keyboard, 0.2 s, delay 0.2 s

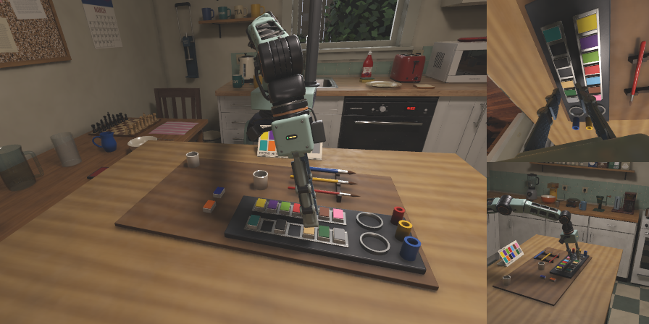R 115 303 385, 19 95 -26, 28 20 94, 38. Base. Camera 383, -2 45 89, 100 4 0

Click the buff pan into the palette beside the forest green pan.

> d3 f7 s11 x38
